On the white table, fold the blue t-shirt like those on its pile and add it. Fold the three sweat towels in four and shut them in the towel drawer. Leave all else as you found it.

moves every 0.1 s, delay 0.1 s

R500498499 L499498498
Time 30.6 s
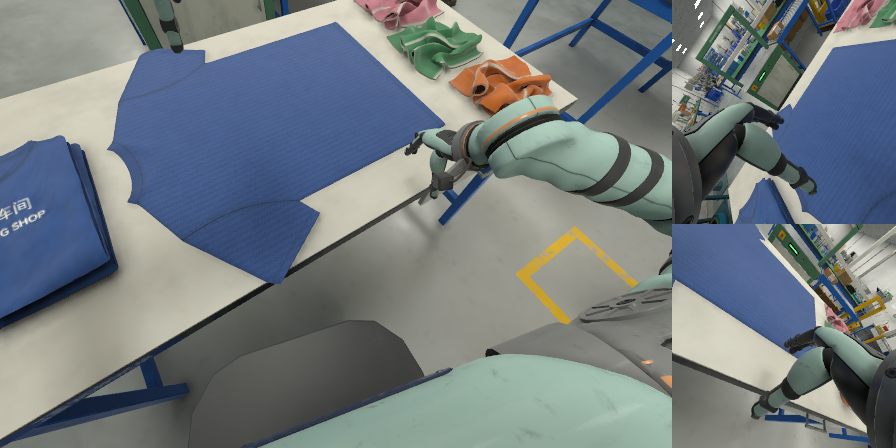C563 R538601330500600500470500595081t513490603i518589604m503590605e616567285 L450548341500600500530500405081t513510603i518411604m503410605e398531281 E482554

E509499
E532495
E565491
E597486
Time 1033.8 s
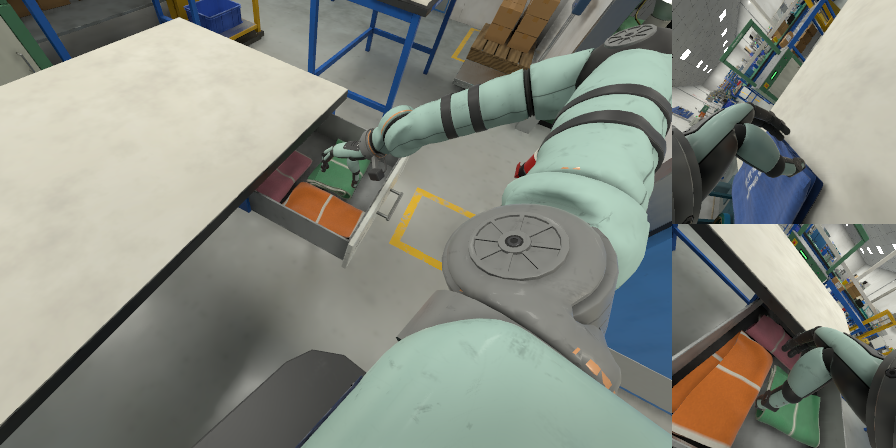C555 R511623370497600502415497552071t512498604i518581605m503581605e583533332 L363577243489598513567517428038t513486604i518436605m504435605e390578158 E457549

hold
Re505508498
hold
Re505511498
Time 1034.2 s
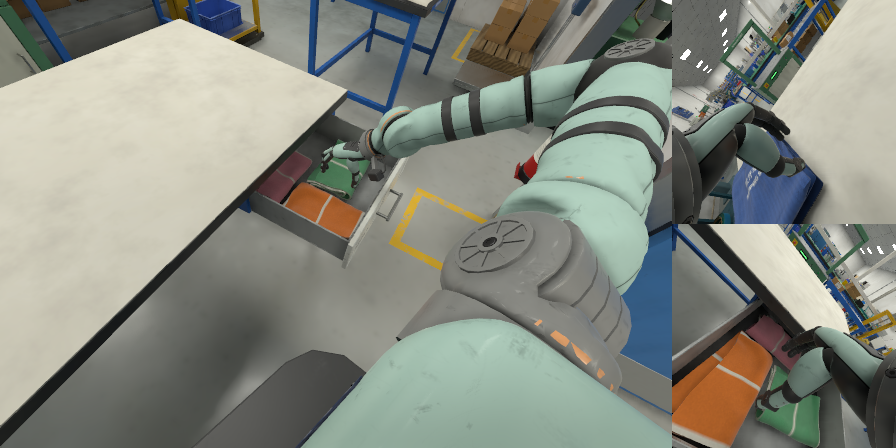C555 R511624370497600501415497552071t512498604i518581605m503581605e584535332 L363578243489598513567517428038t513486604i518436605m504435605e390578159 E457549

R500498500e507512497
Re506512497
Re506514497
Rt500502500m500499500e508518495
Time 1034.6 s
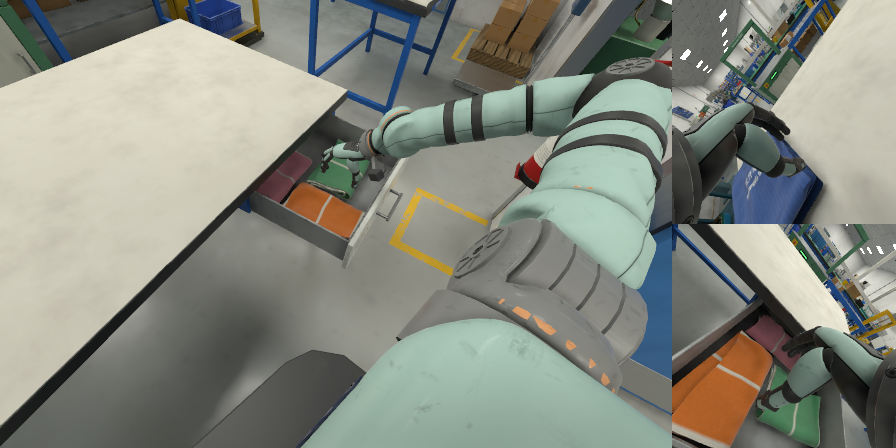C555 R511623371497600502415497552071t512498604i518581605m503581605e587539330 L363578243489598513567517428038t513486604i518436605m504435605e390578159 E457549

R503498498501501501500t500506500i500496500m500495500e509510494
R508497495502501503500e507500493
R513495493504502504500t500505500i500496500m500495500e508488491
R516497489504503506500t500505500i500496500m500495500e510487488
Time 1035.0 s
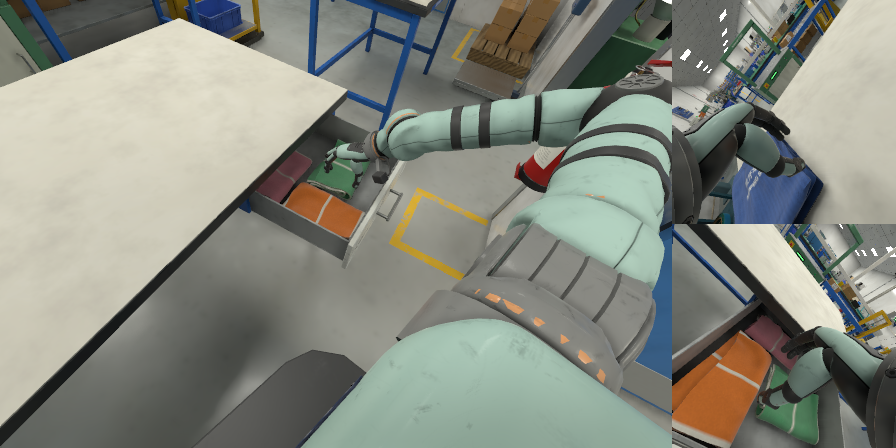C555 R514623370494600504416493553062t513503604i518577605m503577605e591542327 L363577243489598513567517428038t513486604i518436605m504435605e390578158 E457549

R517497486504502507500t500505500i500496500m500495500
R520498485505502508500t500505500i500496500m500495500
R522496487506503508500t500505500i500496500m500495500
R522497487506504508500t500505500i500496500m500495500
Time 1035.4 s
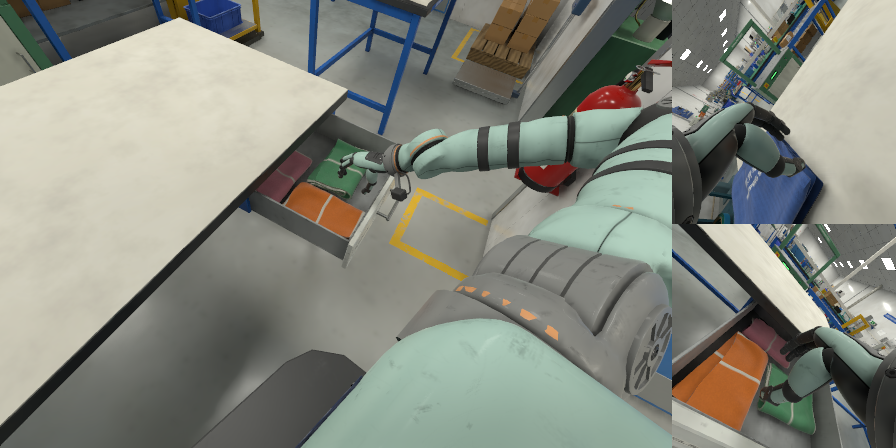C555 R521622364483598511419480555052t513508604i517573605m503571605e599542319 L363577243489598513567517428038t513486604i518436605m504435605e390578159 E457549

R520499487506504508500t500505500i500495500m500495500
R518500488506504508500t500504500i500495500m500495500
R517501488506504508500t500504500i500495500m500495500
R516502488507503508500t500504500i500495500m500494500
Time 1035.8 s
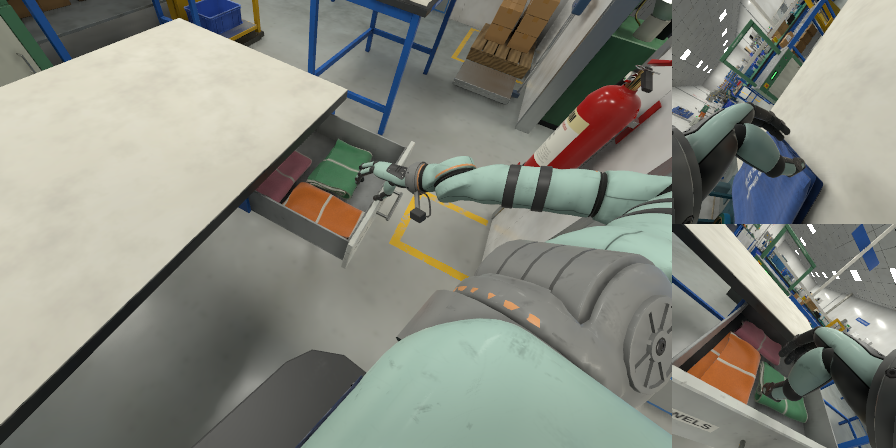C555 R529622360473594522426465558041t513513604i517567605m503565605e611554302 L363577243489598513567517428038t513486604i518436605m504435605e389578159 E457549

R515504488507503507500t500504500i500495500m500495500
R515505489506504507500t500504500i500495500m500494500
R514505489506504508500t500504500i500494500m500494500
R513506490506503508500t500504500i500495500m500494500
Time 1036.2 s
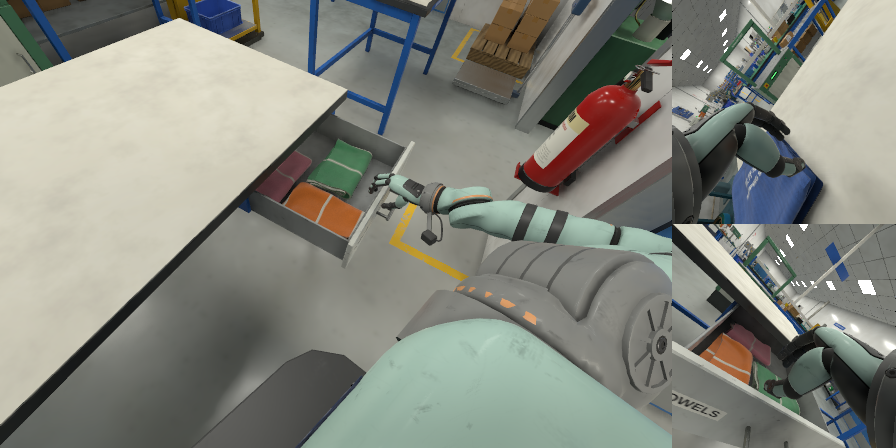C555 R535623355464587533434451557030t513517604i517561605m503558606e615565285 L363577244489598513567517428038t513486604i518436605m504435605e389578159 E457549

R513507491506503507500t500504500i500494500m500494500
R512507491507504507500t500504500i500494500m500494500
R511508492507503508500t500504500i500494500m500494500
R510510494507503508500t500504500i500494500m500494500
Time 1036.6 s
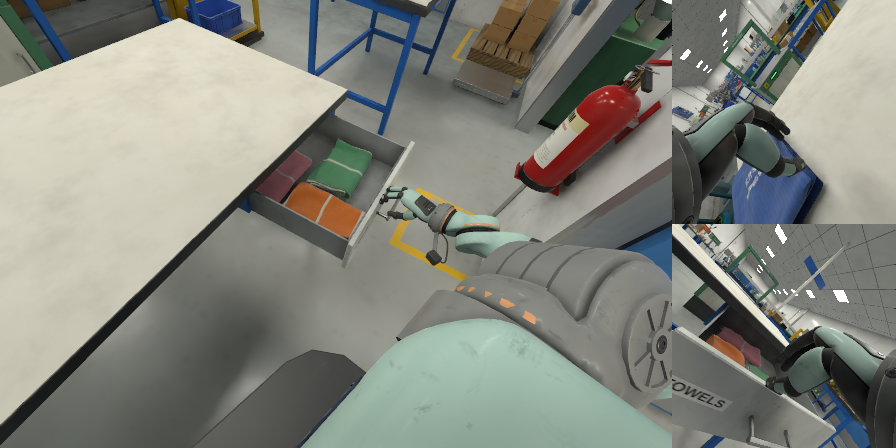C555 R540627352456579543444438555019t513522604i517554606m503551606e614574271 L363577244489598513567517428038t513486604i518436605m504435605e389578159 E457549

R510514495507503507500t500504500i500494500m500494500
R510517494507503507500t500505500i500494500m500494500
R509519494507503507500t500505500i500494500m500495500
R507521495508502507500t500505500i500494500
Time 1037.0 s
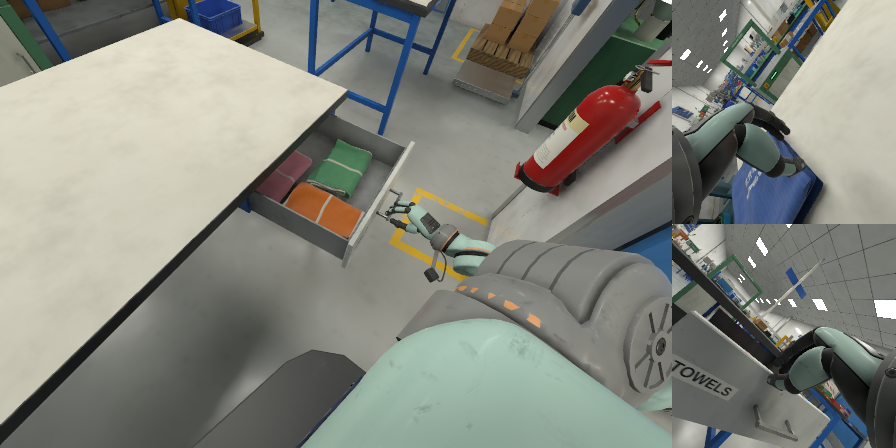C555 R544634350450568554454427550007t513526605i517548606m503544606e610584262 L363577244489598513567517428038t513486604i518436605m504435605e389578159 E457549

R505521497507502506500t500505500i500495499m500498499
R502521498505503505500t500505500
R498522500505503504500t500505500
R495522502504502503500t500505500
